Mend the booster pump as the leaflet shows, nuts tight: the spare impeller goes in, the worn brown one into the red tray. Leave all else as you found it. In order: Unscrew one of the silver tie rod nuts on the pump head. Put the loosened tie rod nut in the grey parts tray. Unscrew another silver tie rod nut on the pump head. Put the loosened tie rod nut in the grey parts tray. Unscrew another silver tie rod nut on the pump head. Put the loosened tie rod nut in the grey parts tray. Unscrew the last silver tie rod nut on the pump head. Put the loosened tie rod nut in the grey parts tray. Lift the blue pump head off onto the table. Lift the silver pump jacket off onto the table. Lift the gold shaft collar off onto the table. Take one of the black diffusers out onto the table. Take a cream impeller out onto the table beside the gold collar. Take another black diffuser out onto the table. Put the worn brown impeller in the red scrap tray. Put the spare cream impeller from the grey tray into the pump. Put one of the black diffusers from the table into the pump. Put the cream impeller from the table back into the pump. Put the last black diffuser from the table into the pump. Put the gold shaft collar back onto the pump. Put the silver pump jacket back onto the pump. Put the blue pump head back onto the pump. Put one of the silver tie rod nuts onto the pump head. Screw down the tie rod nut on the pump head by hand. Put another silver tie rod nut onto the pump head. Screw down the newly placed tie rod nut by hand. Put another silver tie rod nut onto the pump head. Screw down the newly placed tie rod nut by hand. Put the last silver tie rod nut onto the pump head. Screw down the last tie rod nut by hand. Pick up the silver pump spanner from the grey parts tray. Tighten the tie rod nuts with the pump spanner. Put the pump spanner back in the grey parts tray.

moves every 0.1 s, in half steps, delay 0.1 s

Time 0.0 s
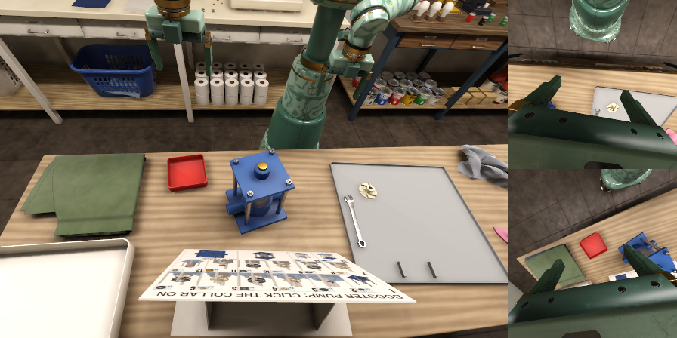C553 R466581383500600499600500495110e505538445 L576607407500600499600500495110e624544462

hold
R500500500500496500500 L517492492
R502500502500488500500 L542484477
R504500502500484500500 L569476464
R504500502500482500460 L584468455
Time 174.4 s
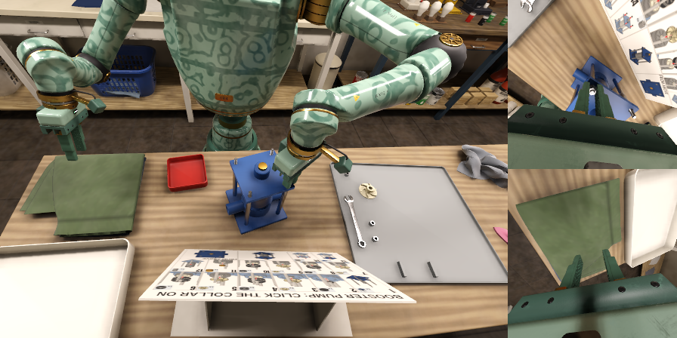C553 R400620342494593465513466407038e384608420 L535615328500600500443500418012e597550364

L496498502500396500500
L496498500500396498500
L496498500500396498500
L496498500500394500500
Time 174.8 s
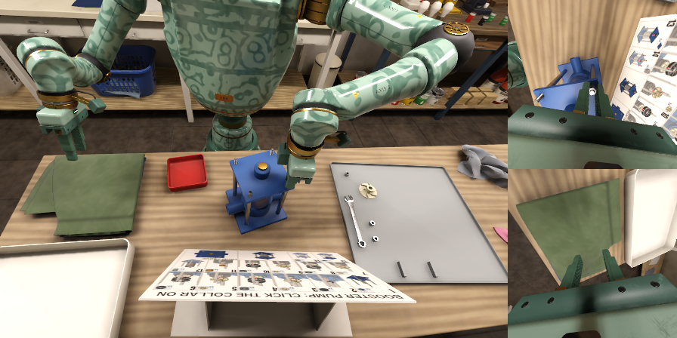C553 R400620342494593465513466407038e384608420 L535615329501600500516500401012e596545363

L496498500500394500500
L496498500500394500500
L496498498500394500500
L496498498500394500500
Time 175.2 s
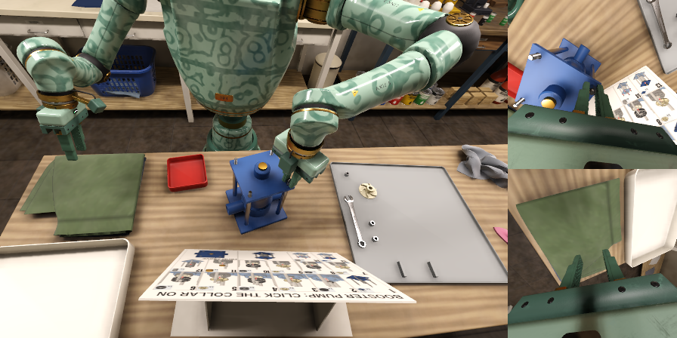C553 R400620342494593465513466407038e384608420 L535615329500600501581500441012e595542363

L496498498498394500500
L498498498498396498500
L498498498500396498500e492472497
L498498498500394500500
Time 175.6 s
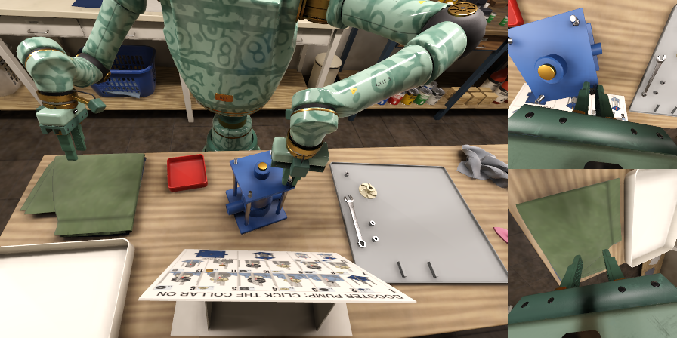C553 R400620343494593465513466407038e383609420 L534615329500600501599500514012e594537363

L498498498498394498500
L500498498498394498500
L500498500500396498500
L500496500500418500500
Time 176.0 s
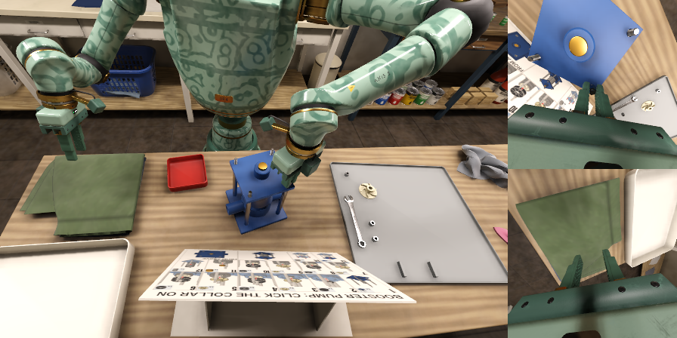C553 R399620342494593465513466407038e383609420 L534615329500600500561499579012e592532362

L500492500500458500500
L500492500
hold
hold
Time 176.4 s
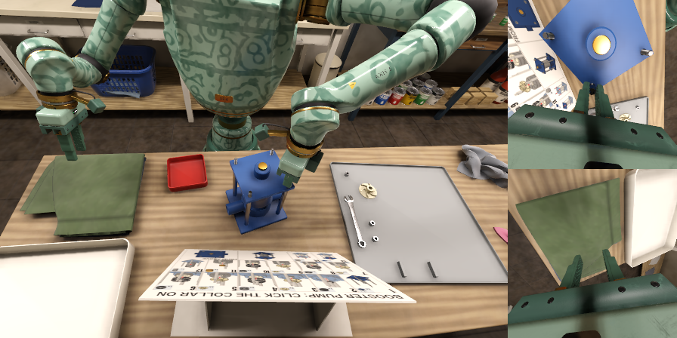C553 R399620342494593465513466407038e383609420 L534614329500600501546499589012e591531363

hold
L510472503498512500500
L527452505498526500500
L559472508500554500500
L581510509502582500500
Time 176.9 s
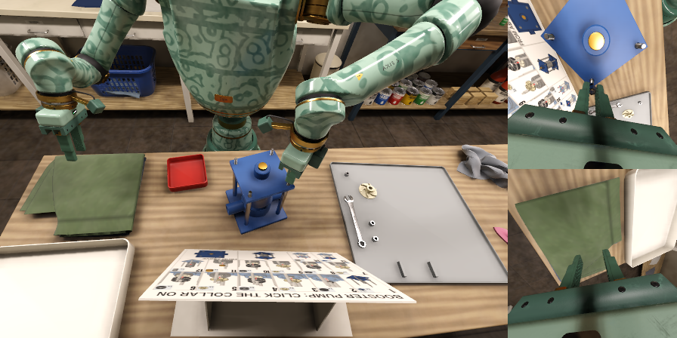C553 R399620342494593465513466407038e383609420 L538608329500600499557501582012e597530367

L594540510502596500500
L596556510500596500500
L594564512500596500500
L592568512500596500500e541544546
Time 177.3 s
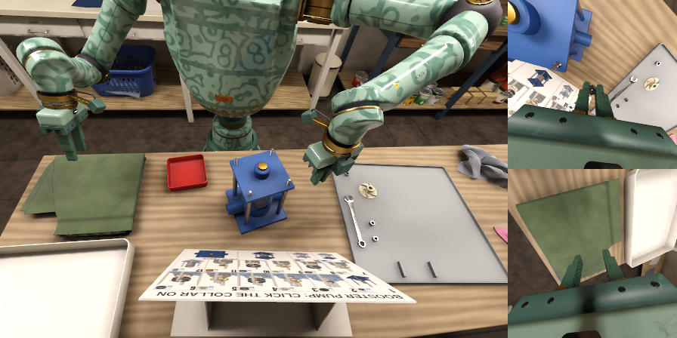C553 R399620342494593465513466407038e383609420 L557617331499600500596501528012e611542378

L592568510500594498500
L592568510498594500500
L592568512498594500500
L592568510498594500500
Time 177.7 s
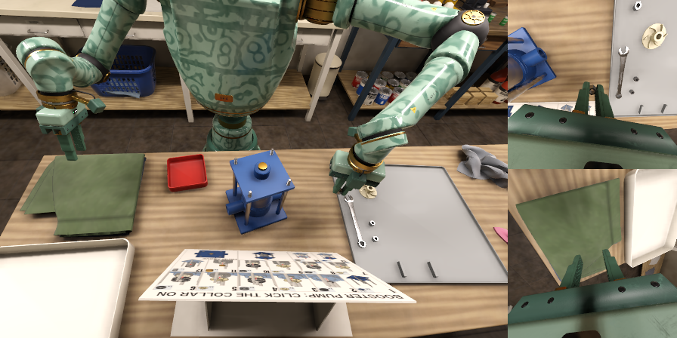C553 R400620342494593465513466407038e384608420 L579633333500600500588500453012e618550387

L592568510500594500500
L590568510500594500500
L586568511498590500500
L578568510498582500500e500516504
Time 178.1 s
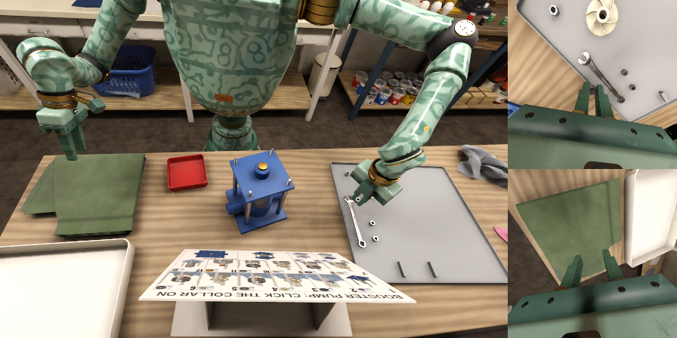C553 R400620342494593465513466407038e383608420 L596646335500600501546501411012e620555392

L555562506498556500500
L528552503498530498500
L508532501500512498500
L500510500500504500515
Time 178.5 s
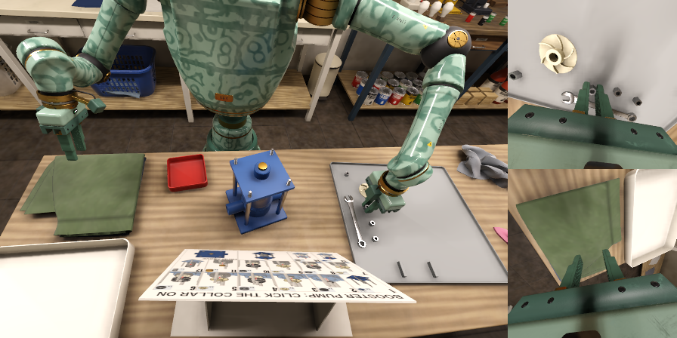C553 R400620342494593465513466407038e384608420 L606659336500600500513500401012e619558390

L498504500500500500512
L498508500
hold
hold
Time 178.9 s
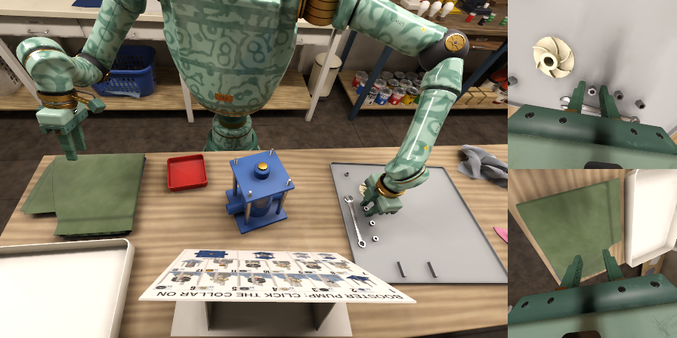C553 R399620343494593465513466407038e384608420 L606660336500600500512500401027e618558390

hold
hold
hold
hold
L492468499500496502538
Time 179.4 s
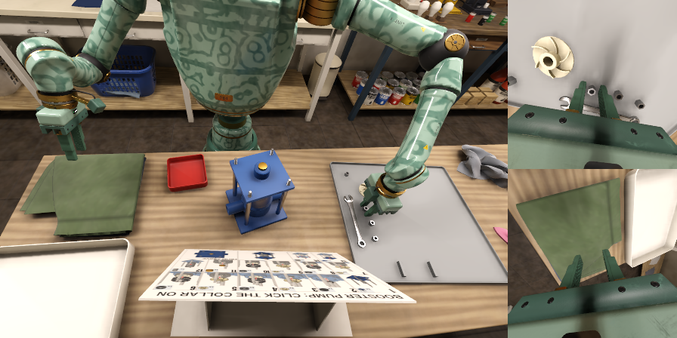C553 R399620343494593465513466407038e384608420 L606660336500600500512500401024e619558390

L482434500500492502500
L464420500500478500500
L444430500502466500500
L433440497502462500500
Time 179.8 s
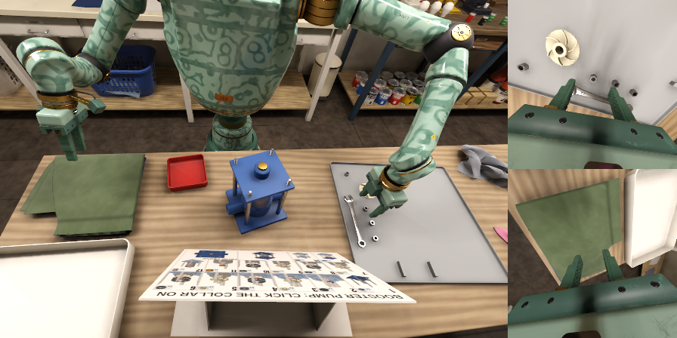C553 R400620343494593465513466407038e384608420 L600647336500600499523499403062e621554394

L431446497502460500500
L432446499500460500500
L434446501500460500500e492480481
L434448499502460500500
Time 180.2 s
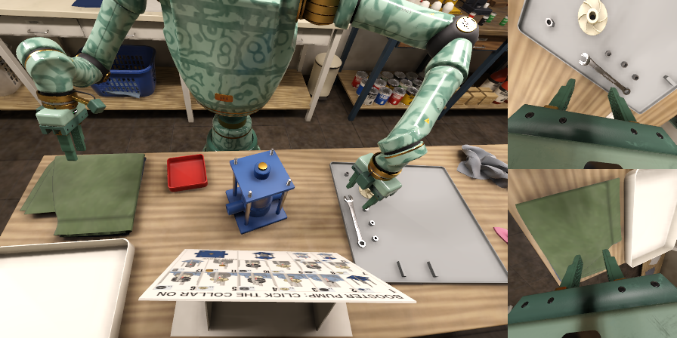C553 R400620342494593465513466407038e384608420 L586636336500600499550499413062e620551392

L433448497502460500500
L434448499500460500500
L434448499500460500500
L434448499500460500500
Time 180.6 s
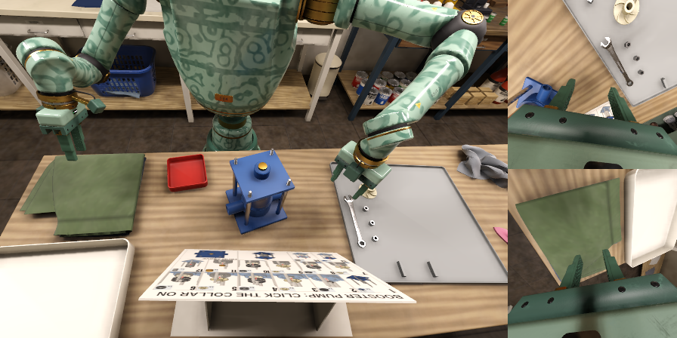C553 R400620342494593465513466407038e383608420 L573625336501600500573499432062e617547386

L434448499500460500500
L434450499500460502500
L436452499502460502500
L436456501502460500500
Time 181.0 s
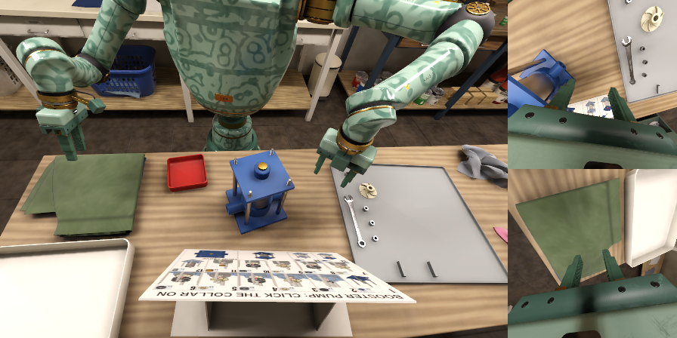C553 R399620342494593465513466407038e383608420 L558614336500600500590500456062e612541379

L434462499500460500500
L434472499500462500500e460466462
L436480499500462500500e456464463
L436484499500460500500
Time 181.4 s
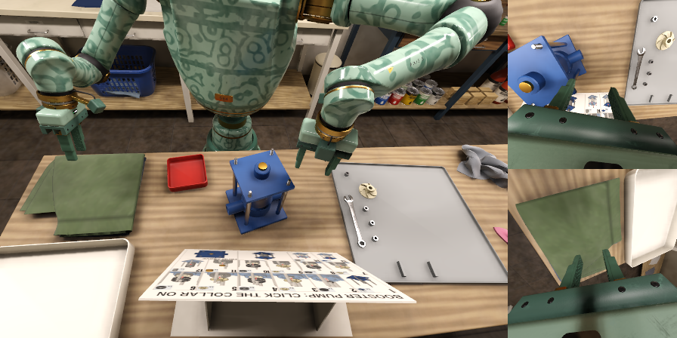C553 R399620342494593465513466407038e384608420 L545607335501600500599499483062e603534371

L434488499500460502500
L434492499500460502500
L436496501500460500500
L436498501500462500500
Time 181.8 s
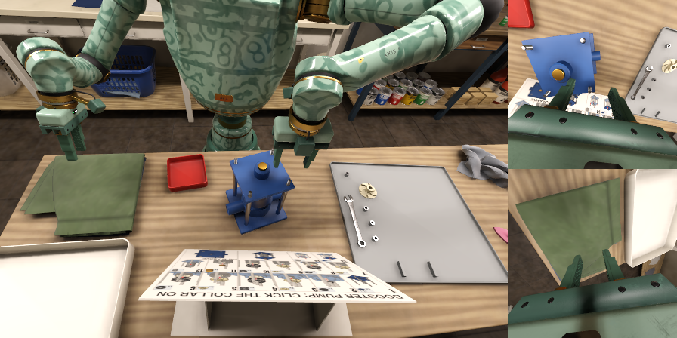C553 R400620342494593465513466407038e384608420 L529605335500600501599499516062e592529363

L440498501498464500500
L452498499498470500500
L466498500500480502500
L482498500500490502500
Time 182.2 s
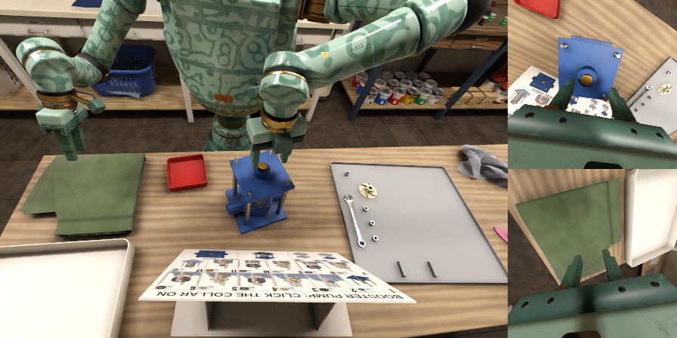C553 R399620342494593465513466407038e384608420 L518605335500600500593499537062e582526359

L494498501
hold
hold
hold
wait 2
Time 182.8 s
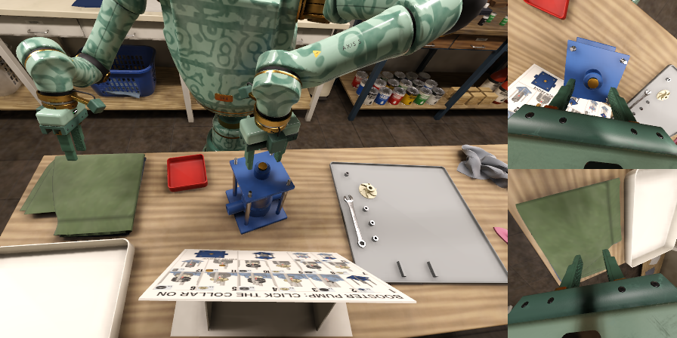C553 R399620342494593465513466407038e384608420 L518605335500600500592500539062e581525359

L500526504
L500548504
L500552504
L500540502
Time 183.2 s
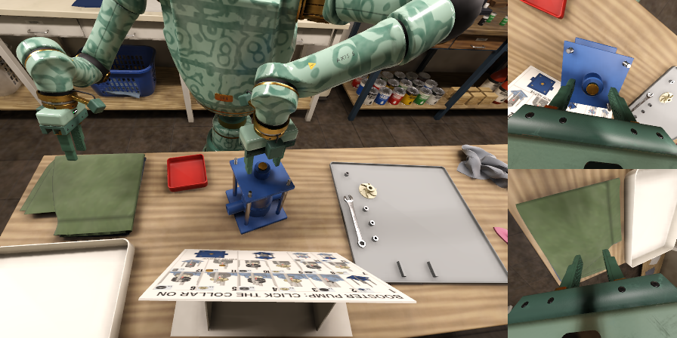C553 R400620342494593465513466407038e384608420 L518613336500600501592500539062e581530357

L500522502
hold
hold
L500498500500500500460
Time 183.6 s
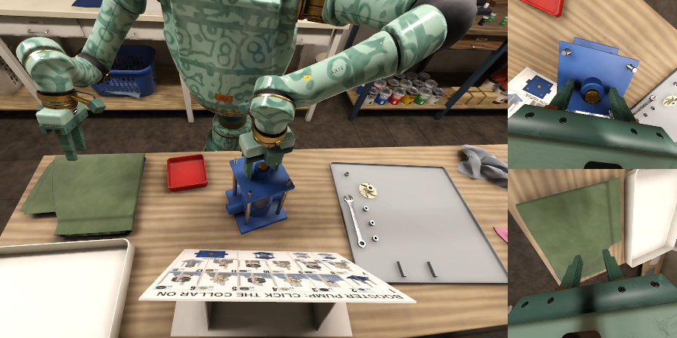C553 R399620342494593465513466407038e384608420 L518616336500600500592500538062e580531357

L500498500500500500460
L500498500500500500460
L500498502500500500490
L500498502500500500490
L500498502500500500490
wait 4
L500486500
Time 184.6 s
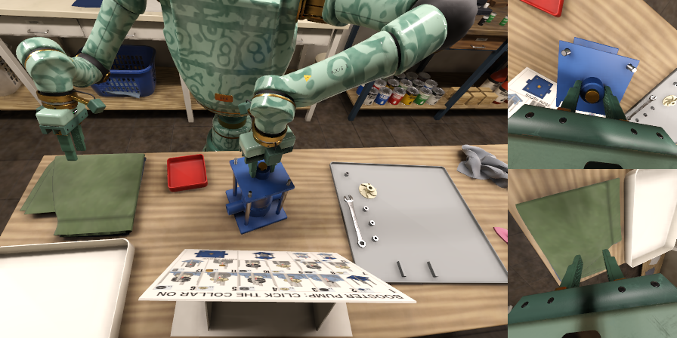C553 R399620342494593465513466407038e384608420 L518616336500600500592500538040e580531357

L498470500
L494446499
L483430496500502500500
L450432485498508500500
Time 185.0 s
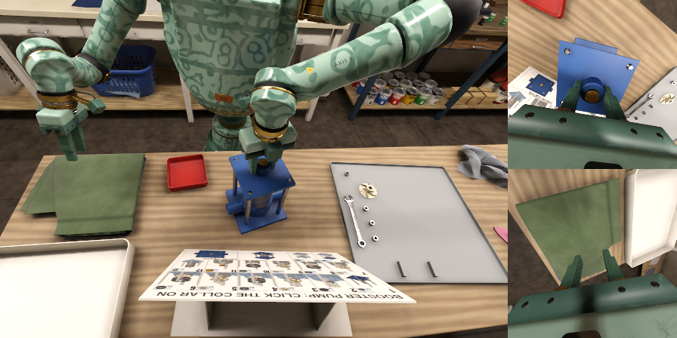C553 R400620342494593465513466407038e384608420 L517608336501600501592499539040e580526358

L415444477498516500500
L399454475500518500500
L398456473500518502500
L403456474498518502500
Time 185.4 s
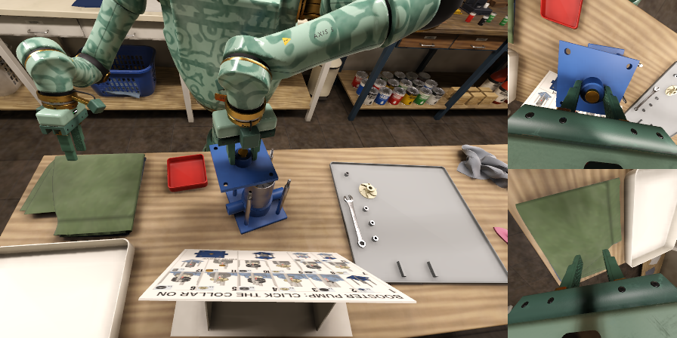C553 R399620342494593465513466407038e383608420 L500598331501600501596499529040e563522354

L403456474498518500500
L401462475498518500500
L407478476498516502500
L440526484498510502500
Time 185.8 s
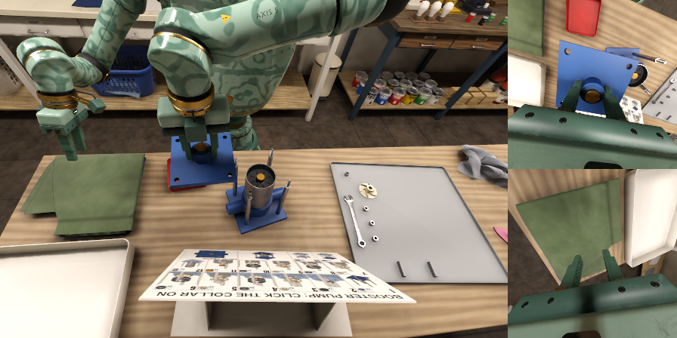C553 R399620342494593465513466407038e384608420 L479590326501600501599499515040e543523353

L477576492
L500606498
L504610502
L504610504
